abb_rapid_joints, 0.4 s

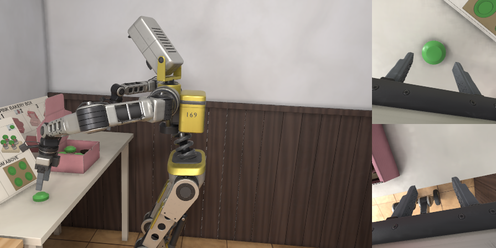R joints 83 74 -87 126 77 -81 55, 384 -290 143, 20 -1 -98, -3 -100 0, 67. L joints 93 56 -112 99 -102 64 -124, 487 297 67, 20 4 -98, 17 -99 0, 76. Torso joints 414. Base. Camera -85 1388 602, 3 -97 -24, -100 -4 4
T_ROB_R: MoveAbsJ [83.4,74.2,-87.1,126.1,77.3,-81.5,54.7], vmax, fine, tool0;
T_ROB_R: g_MoveTo 67.1;
T_ROB_L: MoveAbsJ [92.8,56.0,-112.0,98.7,-102.1,63.5,-123.6], vmax, fine, tool0;
T_ROB_L: g_MoveTo 76.2;
Set_torso [414.2];
Set_base [0.0,0.0,0.0];

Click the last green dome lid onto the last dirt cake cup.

T_ROB_L: MoveAbsJ [88.7,53.9,-112.6,95.0,-103.9,59.7,-123.6], vmax, fine, tool0;
